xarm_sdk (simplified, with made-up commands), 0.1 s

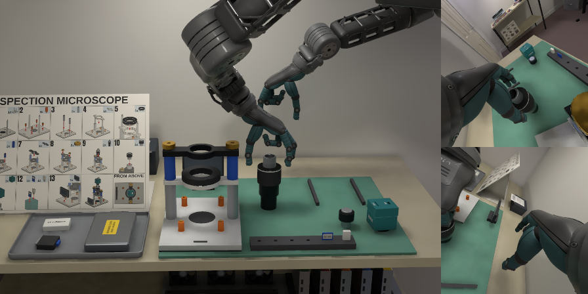R 458 -149 198, 0 0 -100, 91 42 0, 54, tips 15 -1 124, 15 94 125, 6 43 74, -10 41 66. L 373 11 135, 0 0 -100, 77 64 0, 78, tips 15 0 124, 24 -93 125, 6 -93 125, -10 -40 66. Base. Camera -452 1187 701, 60 -72 -35, -77 -64 -1
right.set_servo_cartesian([457.8, -149.0, 197.7, 179.8, 0.0, 115.0])
right.set_gripper_position(480)
right.move_thumb(14.8, -0.7, 124.4)
right.move_index(15.0, 94.0, 125.3)
right.move_middle(6.0, 43.1, 73.7)
right.move_ring(-9.8, 40.8, 65.8)
left.set_servo_cartesian([372.5, 11.3, 135.2, -180.0, 0.0, 130.0])
left.set_gripper_position(691)
left.move_thumb(15.0, 0.0, 124.3)
left.move_index(23.7, -93.2, 125.2)
left.move_middle(5.8, -93.0, 125.2)
left.move_ring(-10.0, -40.4, 66.2)
base.move(0.0, 0.0, 0.0)

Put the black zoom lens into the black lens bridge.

right.set_servo_cartesian([457.9, -148.9, 197.8, 179.8, 0.0, 115.0])
right.set_gripper_position(482)
right.move_thumb(14.8, -1.5, 124.3)
right.move_middle(6.0, 43.4, 73.4)
right.move_ring(-9.8, 40.7, 65.3)
left.set_servo_cartesian([372.5, 11.3, 122.2, -180.0, 0.1, 130.0])
left.set_gripper_position(692)
left.move_thumb(15.0, -0.1, 124.3)
left.move_index(23.4, -93.3, 125.5)
left.move_ring(-10.0, -40.3, 65.5)
base.move(0.0, 0.1, 0.0)
